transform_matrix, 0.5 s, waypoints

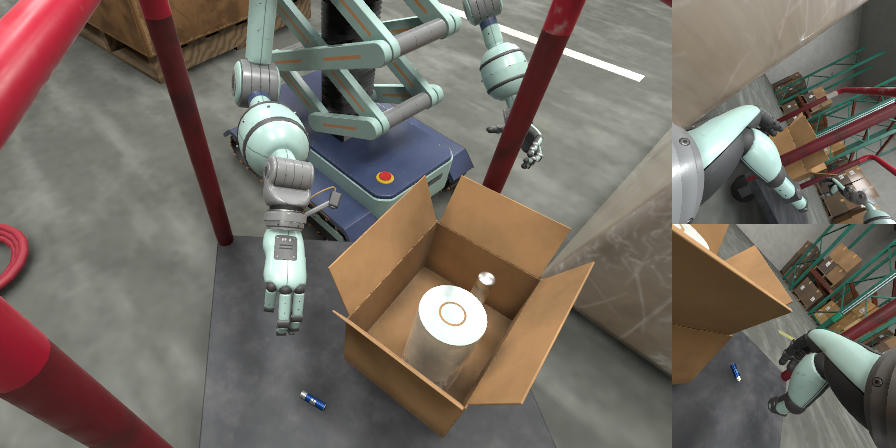R 479 -576 342, 9 -30 -95, 80 -55 25, 52, tips 15 13 124, 24 81 125, 6 80 125, -10 40 66. L 466 106 338, -11 -98 17, -99 11 3, 96, tips 15 12 123, 21 -106 124, 4 -106 125, -13 -107 122. Camera 777 -740 935, -49 45 -75, 66 75 1
right matrix: 0.595 0.799 0.089 0.479 0.781 -0.548 -0.299 -0.576 -0.190 0.248 -0.950 0.342; gripper: 0.052; thumb: 0.015 0.013 0.124; index: 0.024 0.081 0.125; middle: 0.006 0.080 0.125; ring: -0.010 0.040 0.066
left matrix: 0.052 -0.993 -0.106 0.466 0.169 0.113 -0.979 0.106 0.984 0.033 0.174 0.338; gripper: 0.096; thumb: 0.015 0.012 0.123; index: 0.021 -0.106 0.124; middle: 0.004 -0.106 0.125; ring: -0.013 -0.107 0.122

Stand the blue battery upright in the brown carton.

right matrix: 0.400 0.910 -0.111 0.500 0.886 -0.415 -0.208 -0.578 -0.236 -0.016 -0.972 0.246
left matrix: 0.051 -0.993 -0.106 0.466 0.169 0.113 -0.979 0.106 0.984 0.032 0.174 0.338
